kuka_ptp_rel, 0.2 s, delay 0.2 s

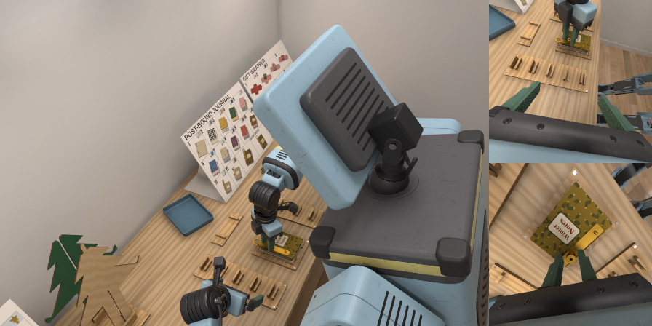R joints 95 35 -103 111 73 -75 -156, 397 -130 47, -1 0 -100, -83 56 1, 28. L joints 46 46 -41 124 -98 71 -36, 367 106 132, 0 -70 -71, -100 0 1, 110. Torso joints 472. Base. Camera 21 597 1056, 40 -66 -64, -89 -46 -7

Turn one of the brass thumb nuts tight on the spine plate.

R: PTP_REL {A1 0.49, A2 -0.11, A3 -0.32, A4 0.19, A5 0.36, A6 0.07, A7 -4.86}
R: GRIP(23.9)
L: PTP_REL {A1 0.03, A2 -0.04, A3 -0.05, A4 0.11, A5 -0.12, A6 0.03, A7 0.15}
